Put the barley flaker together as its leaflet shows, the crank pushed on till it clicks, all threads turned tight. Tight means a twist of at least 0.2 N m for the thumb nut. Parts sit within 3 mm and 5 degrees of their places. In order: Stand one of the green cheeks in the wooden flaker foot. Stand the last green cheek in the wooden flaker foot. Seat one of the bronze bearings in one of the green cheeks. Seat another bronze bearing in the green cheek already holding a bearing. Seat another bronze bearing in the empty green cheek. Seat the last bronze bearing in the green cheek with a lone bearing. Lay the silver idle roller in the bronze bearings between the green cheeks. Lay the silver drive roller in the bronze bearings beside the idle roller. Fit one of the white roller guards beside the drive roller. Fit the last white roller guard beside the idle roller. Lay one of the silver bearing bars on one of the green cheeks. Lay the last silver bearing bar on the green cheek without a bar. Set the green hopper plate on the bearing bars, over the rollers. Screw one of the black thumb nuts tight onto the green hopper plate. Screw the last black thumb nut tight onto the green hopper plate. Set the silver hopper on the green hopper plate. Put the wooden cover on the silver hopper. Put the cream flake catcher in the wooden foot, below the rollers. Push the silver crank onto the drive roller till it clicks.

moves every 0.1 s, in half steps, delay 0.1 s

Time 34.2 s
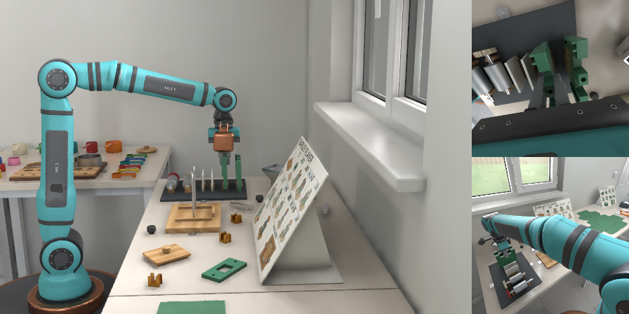C514 R486619726500600500600500504014

R475394398502430496500
R465402378502420496500
R454412369500416497500
R447420364499414499500
R444426364497414500500
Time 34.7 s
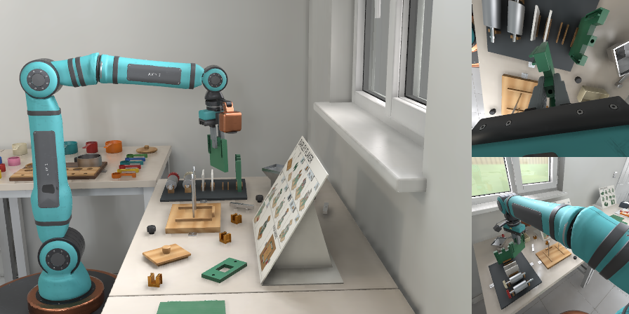C514 R480599704502600503584497554014

R442430364497412500500
R443434366497412500500
R443436368496414501500
R448442377496418501500
R454454390496422501500
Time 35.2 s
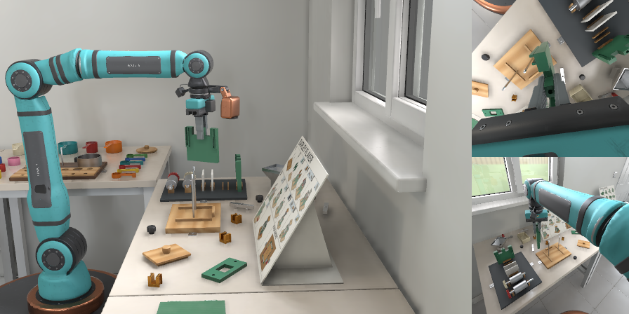C514 R469586676501600502536498593014

R467478419496438501500
R480500448497454500500
R488508475497476500500
R495506491
hold
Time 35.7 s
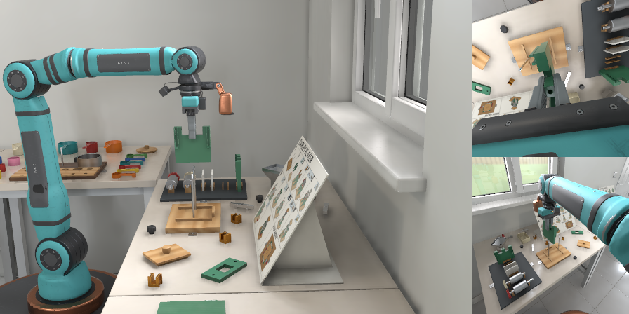C514 R463583662500600500499500600014

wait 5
R499496501
hold
hold
R499506501500498500500
R499516501
R499524501
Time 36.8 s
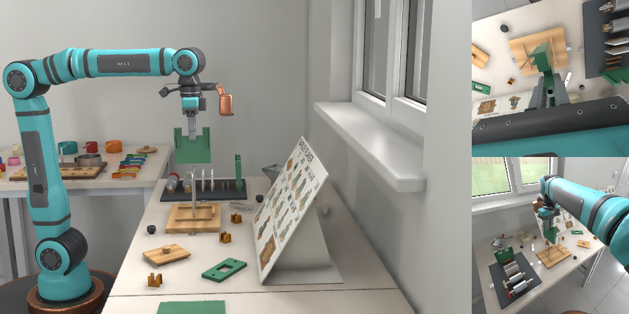C514 R464584662500600500499500600014

R499526501
R499526501
R499524501
R499514501
R497504500
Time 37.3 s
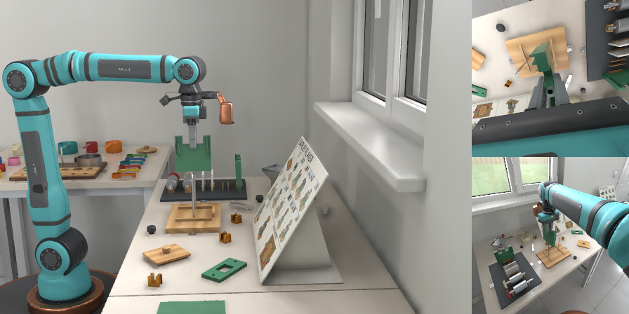C514 R464591662500600500498500600014

hold
R497496500
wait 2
R499518501
R499542501
R499566501
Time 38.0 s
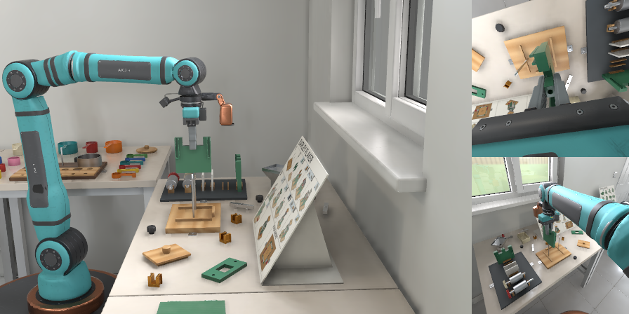C514 R464592662500600500498500600014

R497576500
R497582500
R497586500
R499582501
R499578501
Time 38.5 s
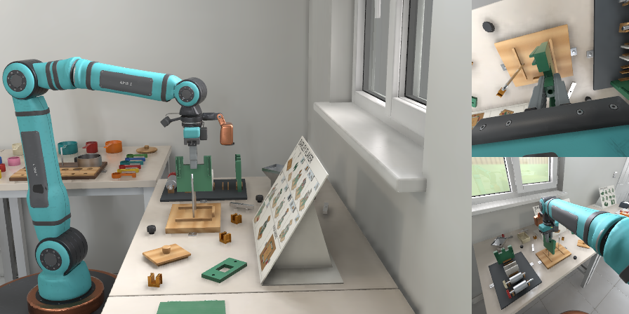C514 R464608662500600500498500600014

R499564501
R497550500
R497526500
hold
hold
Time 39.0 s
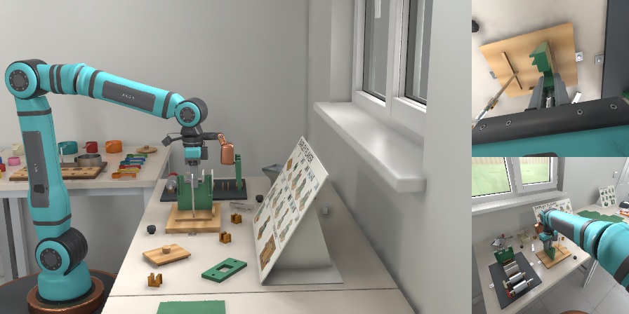C514 R464622662500600500498500600014

hold
R500502500500500500513
hold
hold
hold
hold
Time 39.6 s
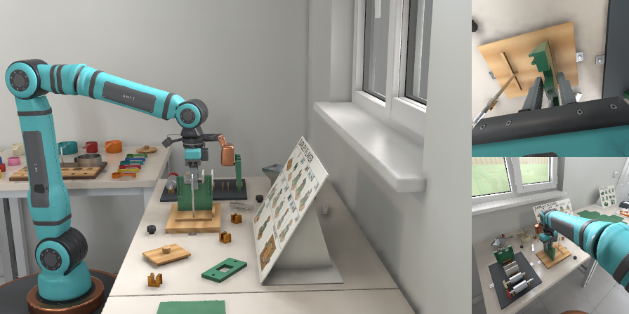C514 R464623662500600500498500600027

hold
R497470500
R497446500
R499430501499498499500
R501438501499494499500
R517454504499484499500
R528468507500472500500
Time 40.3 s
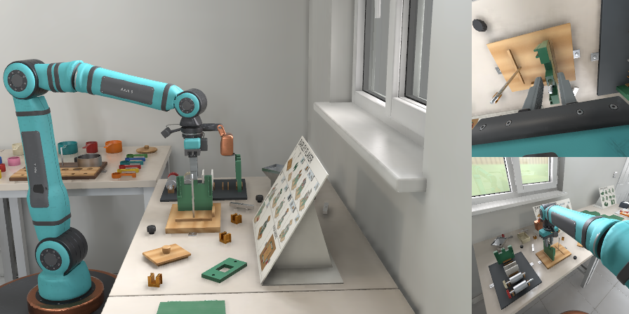C514 R464614662500600499497501600027

R540478518499464499500
R541482530499460499500
R544484555499452499500
R547486579500444500503
R553490606500432500500
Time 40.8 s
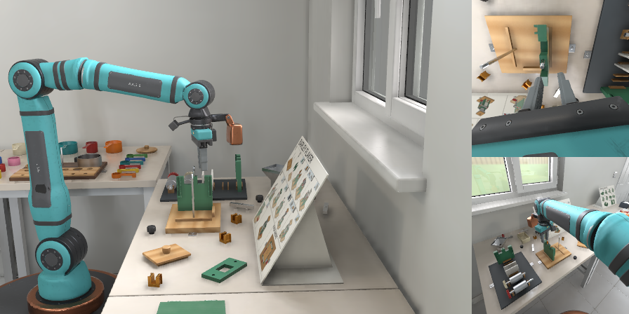C514 R471609667501600499473502596027

R559490627500424500504
R562494640500418500500
R565496646501416501500
R564496648501416501500
R561496647501418501500
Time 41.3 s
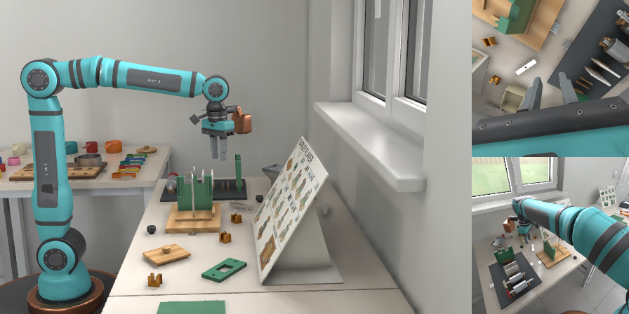C514 R484607692501600499427502568031

R557496643503418500500
R553496633501422501500
R543496604501432501500
R530498575501448501500
R516508542503464500500
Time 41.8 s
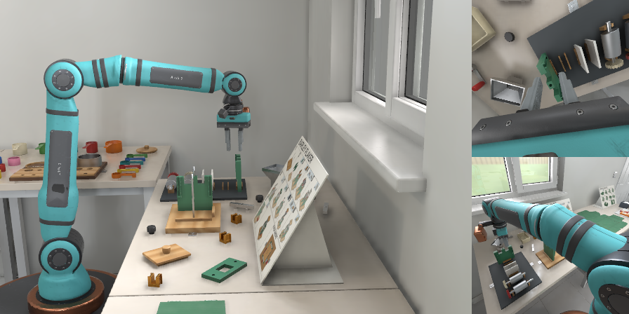C514 R497607721500600499401500516031

R507518523503478500500
R502518509
hold
hold
hold
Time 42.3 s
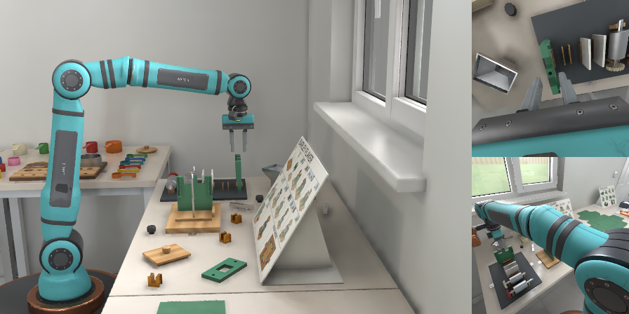C514 R499610727500600500400500499031

hold
hold
hold
R497496497
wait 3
R497518497
R497538497
R499558496500498500500
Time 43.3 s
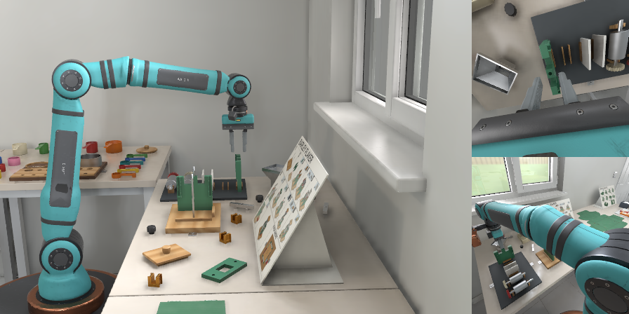C514 R499610727500600500400500499031

R499564499
R499558499
R497546500
R499528499
hold
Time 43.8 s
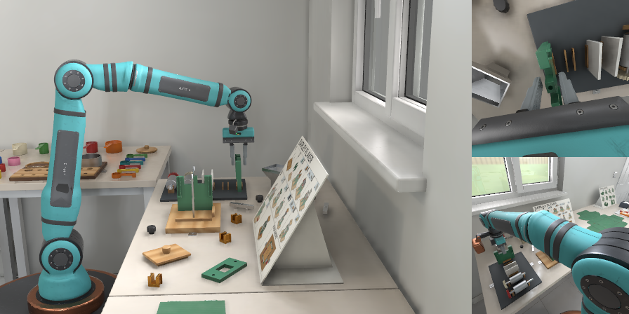C514 R499623727500600500400500498031

hold
hold
R496498498500500500469
hold
hold
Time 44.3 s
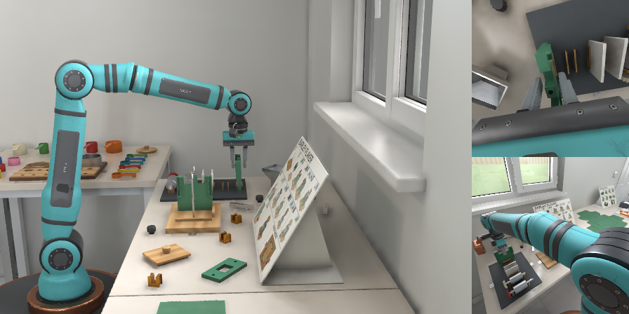C514 R499625727500600500400500499020

hold
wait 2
R499470499500502500500
R496442493500506500500
R489416467500520497500
R481408434502538496500
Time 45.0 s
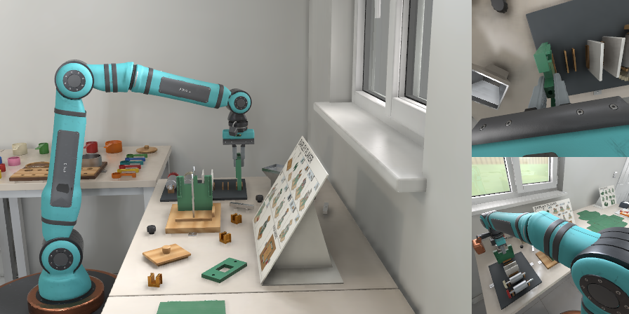C514 R499622726500600500400500500014

R471410399500552494500
R465414378500560494500
R461420365499560496500
R460424358499560496500
R459428356497560497500
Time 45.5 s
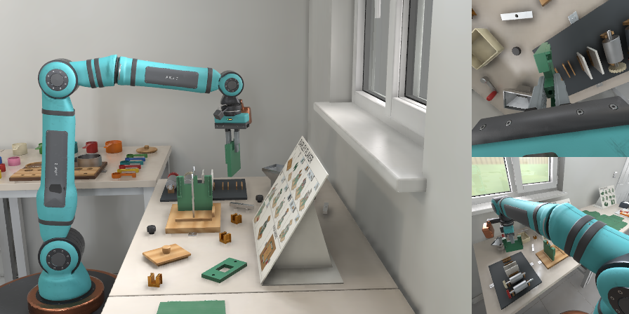C514 R494604707503600500406502534014

R458430355497560497500
R453434356497560497500
R449438354497560497500
R442446356499564499500
R435452357500568500500
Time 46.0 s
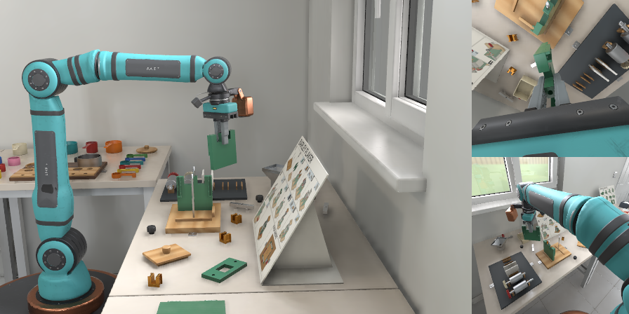C514 R485591677504600498429504571014

R428460361501572501500
R422464369501572504500
R425468384503570503500
R432476405504564504500
R451492434503552503500
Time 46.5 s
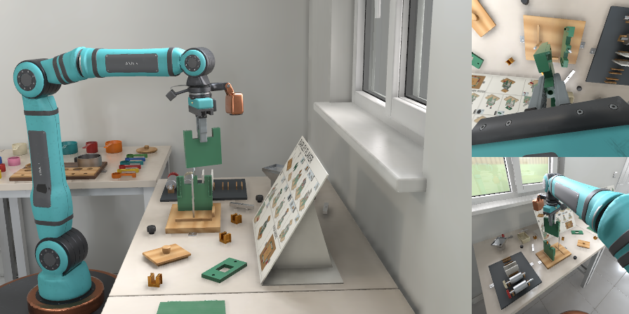C514 R470583649502600498473502596014

R469508460503536503500
R487512482501520501500
hold
hold
hold
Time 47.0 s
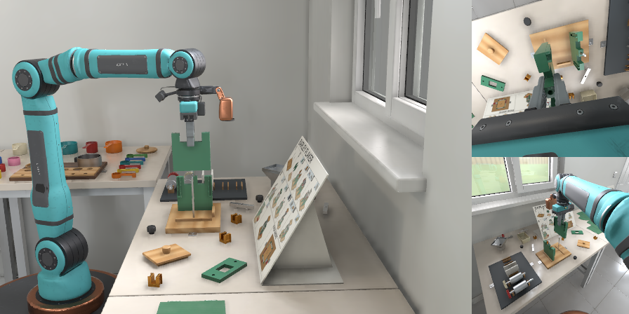C514 R464584640500600500498500600014

hold
hold
R497496503
R498496504
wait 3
R496506501
R496516501
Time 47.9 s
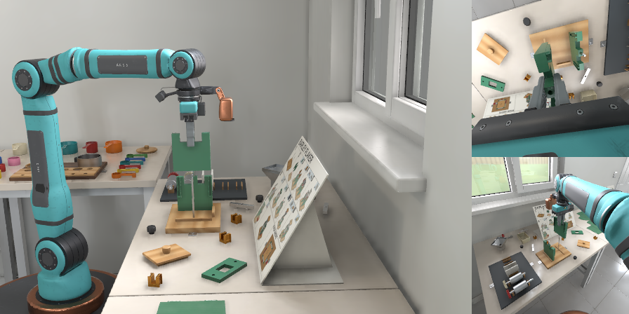C514 R464584640500600500499500600014

R496524501
R496526501
R499524501
R499522501
R499514501
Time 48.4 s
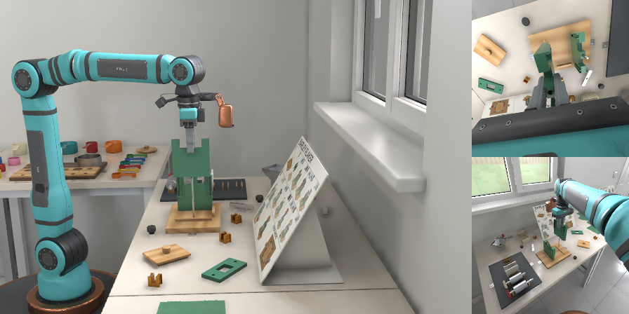C514 R464589640500600500499500600014

hold
hold
hold
R499518501
R499542501
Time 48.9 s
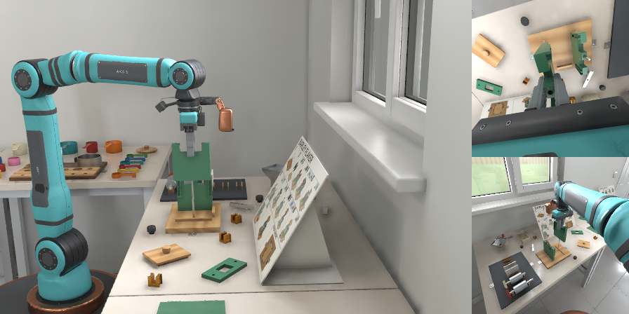C514 R464591640500600500499500600014

R499568501
R497578500
R497582500
R499584501
R499582501
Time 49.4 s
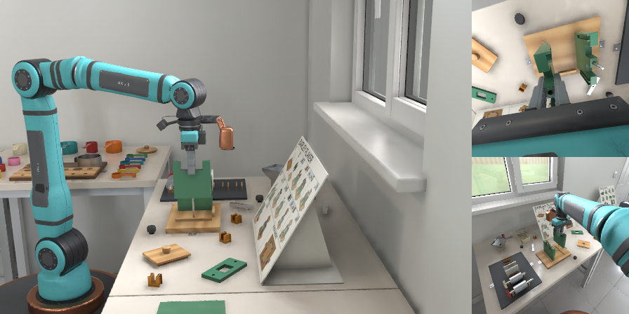C514 R464607640500600500499500600014

R499578501
R499564501
R497548500
R499526501
hold
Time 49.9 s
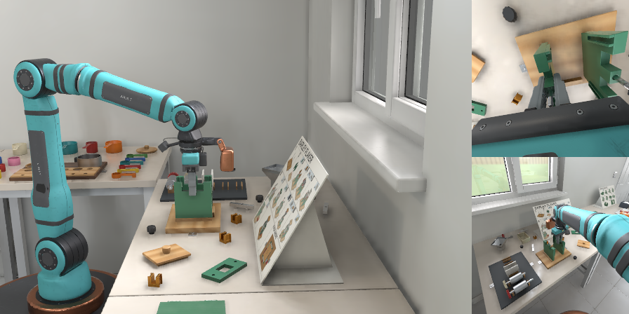C514 R464622640500600500499500600014

hold
hold
R499500501500500500513
hold
hold
